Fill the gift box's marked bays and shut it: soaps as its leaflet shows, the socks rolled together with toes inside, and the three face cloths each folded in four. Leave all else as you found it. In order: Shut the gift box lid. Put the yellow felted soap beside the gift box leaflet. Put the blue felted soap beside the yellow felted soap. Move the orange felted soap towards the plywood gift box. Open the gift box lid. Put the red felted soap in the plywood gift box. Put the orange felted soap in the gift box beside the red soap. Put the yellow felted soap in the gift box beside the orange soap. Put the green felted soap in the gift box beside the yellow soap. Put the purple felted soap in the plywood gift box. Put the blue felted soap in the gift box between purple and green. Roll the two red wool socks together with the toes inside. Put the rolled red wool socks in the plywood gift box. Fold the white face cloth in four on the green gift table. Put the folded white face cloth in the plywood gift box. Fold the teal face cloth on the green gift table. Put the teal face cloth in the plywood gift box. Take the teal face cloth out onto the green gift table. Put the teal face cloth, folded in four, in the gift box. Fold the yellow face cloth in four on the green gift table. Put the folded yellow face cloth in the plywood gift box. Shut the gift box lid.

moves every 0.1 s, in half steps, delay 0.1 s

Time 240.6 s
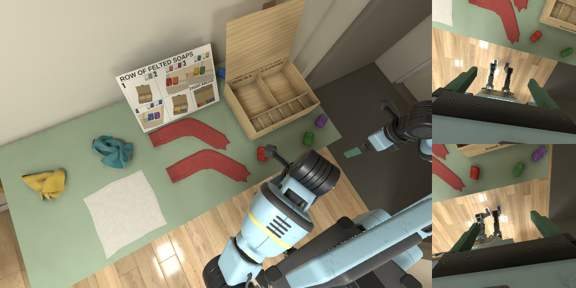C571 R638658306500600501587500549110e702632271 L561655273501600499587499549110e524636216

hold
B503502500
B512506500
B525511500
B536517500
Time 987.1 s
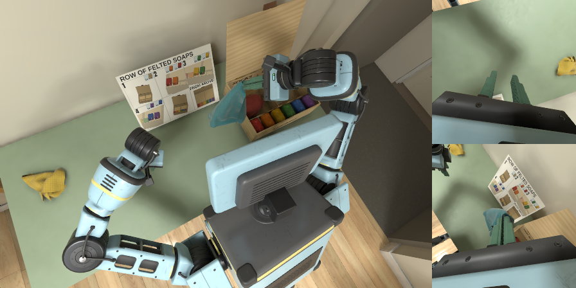C571 R539638344442577527494463593002e627647343 L461698292487598489401487500032e434666232

hold
hold
hold
hold
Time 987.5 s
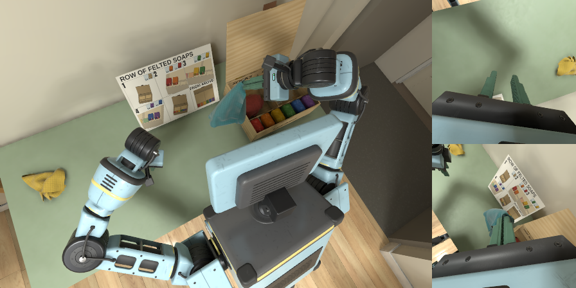C571 R539638344442577527494463593002e627647343 L461698292487598489401487500032e434666232

hold
hold
hold
hold
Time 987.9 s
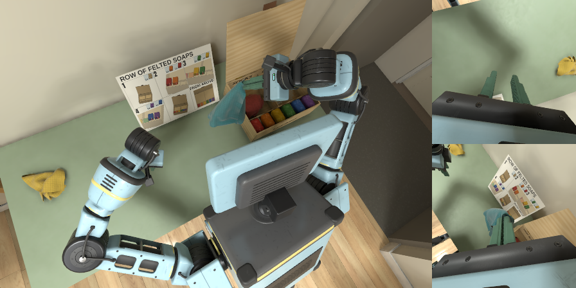C571 R539638344442577527494463593002e627647343 L461698292487598489401487500032e434666232

hold
hold
hold
hold
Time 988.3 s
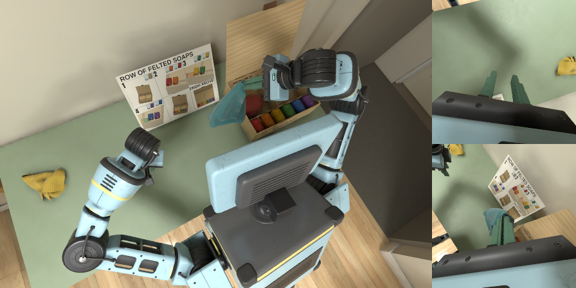C571 R539638344442577527494463593002e627647343 L461698292487598489401487500032e434666232

hold
R498502501496506502500 L498502501500492496497
R494504502493512503500 L496504502501484493500
R490506502488516503500 L493506505502476488500
R487506501484520504500e484504504 L494506507503472486500
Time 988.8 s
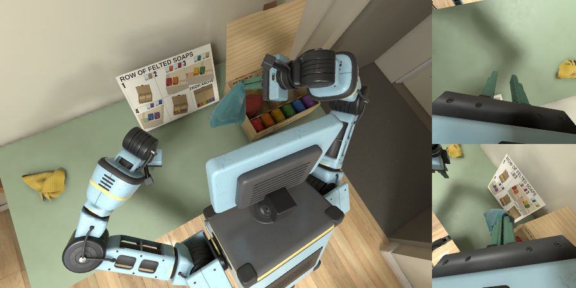C571 R539638344442577527499466594002e627647343 L461698292490599488401489494029e434666232

R488506503483522505500e480510509 L494506507502470484500
R490508502484524504500e483506505 L494508507502468484500
R490508502484524504500 L495508509503468486500
R490506502484522504500 L495506509501470487500
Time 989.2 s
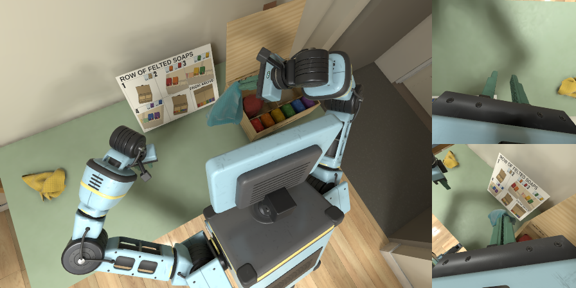C571 R536640345444578527515478596002e623648345 L459700293504599489404501471029e433668230

R490506502484522504500 L496506510503470486500
R488508503483522507500 L496508510503468486500
R488508503483522507500 L498508510502470484500
R490508502484522504500 L498506512502470484500
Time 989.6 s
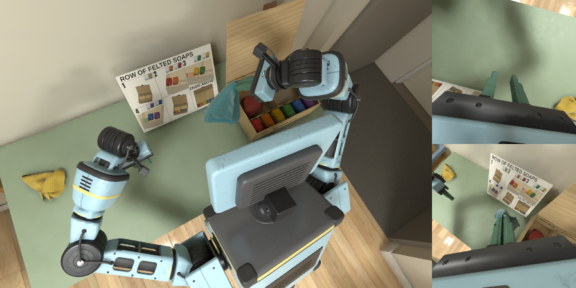C571 R534641345445579527533491594002e621648345 L458701296517598493415511449029e431671228

R491506499484522504500 L497506514503470486500
R491506499484522504500 L497508512503470486500
R489506500484522504500 L497508512503468486500
R489506500484522504500 L497506514500470485500
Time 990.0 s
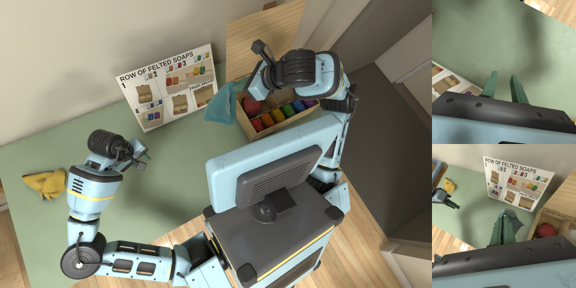C571 R532643345446580526548504588002e619647344 L458703298529596499431521431029e430674226

R492506501485524506500 L497506514497470484500e499502492
R492508501485524506500 L499508513496472484500
R491508499484522504500e496494495 L501506513493472483500
R489506500484522504500 L504506516492472482500
